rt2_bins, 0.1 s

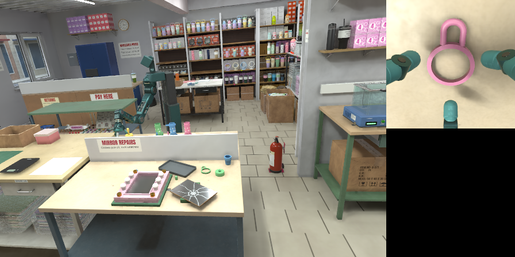R 499 347 42, 0 0 -100, -50 -87 0, 76, tips 0 -46 152, 40 23 152, -40 23 152. Base. Camera 699 2450 827, -37 -86 -35, -90 42 -9

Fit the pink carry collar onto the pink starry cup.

0 128 128 124 128 127 129 123 128 128 128 128 128 128 128 128 128 128 128 128
